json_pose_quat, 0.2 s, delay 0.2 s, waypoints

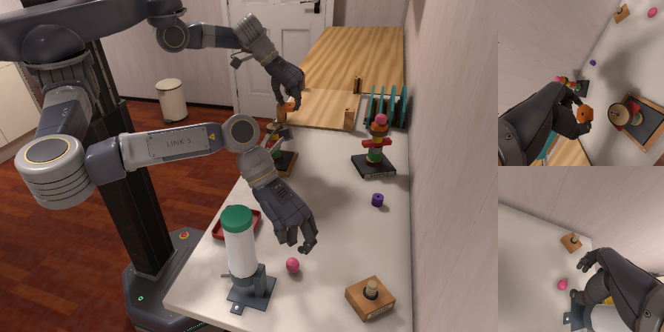R 605 -272 106, 0 0 -100, 91 -42 0, 45, tips 15 17 124, 24 77 125, 6 77 125, -10 41 66, -21 39 59. L 489 143 191, 8 20 -98, -94 34 -1, 21, tips 15 -21 124, 15 -69 125, 6 -45 63, -10 -43 56, -22 -41 51. Base. Camera 719 -700 609, -33 74 -59, 93 36 -8
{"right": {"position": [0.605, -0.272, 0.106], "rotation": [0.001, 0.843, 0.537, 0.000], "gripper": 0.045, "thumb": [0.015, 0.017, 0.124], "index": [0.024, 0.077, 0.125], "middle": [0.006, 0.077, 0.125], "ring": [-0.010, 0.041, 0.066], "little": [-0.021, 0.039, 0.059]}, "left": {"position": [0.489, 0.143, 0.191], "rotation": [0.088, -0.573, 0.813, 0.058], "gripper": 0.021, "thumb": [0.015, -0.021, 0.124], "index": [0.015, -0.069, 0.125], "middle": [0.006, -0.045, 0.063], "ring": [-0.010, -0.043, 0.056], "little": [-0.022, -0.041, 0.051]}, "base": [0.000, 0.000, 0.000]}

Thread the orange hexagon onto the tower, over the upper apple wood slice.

{"right": {"position": [0.604, -0.272, 0.105], "rotation": [-0.004, 0.840, 0.543, 0.002], "gripper": 0.046, "thumb": [0.015, 0.016, 0.124], "index": [0.024, 0.076, 0.125]}, "left": {"position": [0.462, 0.115, 0.190], "rotation": [0.087, -0.530, 0.842, 0.055], "gripper": 0.006, "thumb": [0.016, -0.036, 0.121], "index": [0.017, -0.055, 0.122], "ring": [-0.010, -0.044, 0.055], "little": [-0.021, -0.041, 0.051]}, "base": [0.000, 0.000, 0.001]}
